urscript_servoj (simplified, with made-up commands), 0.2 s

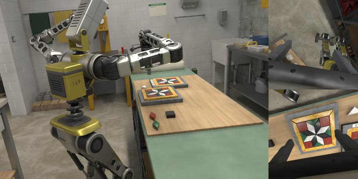R joints 100 43 -80 110 -77 103 -66, 396 -159 1053, 0 0 -100, 72 70 0, 110. L joints 169 71 -129 114 -54 115 -138, 282 339 1179, 0 0 -100, 0 -100 0, 110. Torso joints 394. Base. Camera -665 -974 1368, 71 63 -31, 64 -76 -8
right: servoj([1.7492, 0.7567, -1.3980, 1.9168, -1.3445, 1.8003, -1.1463])
right: rq_move(1)
left: servoj([2.9576, 1.2454, -2.2536, 1.9883, -0.9409, 2.0112, -2.3999])
left: rq_move(0)
set_torso([0.394])
set_base([0.000, 0.000, 0.0000])

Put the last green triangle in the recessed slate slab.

halt
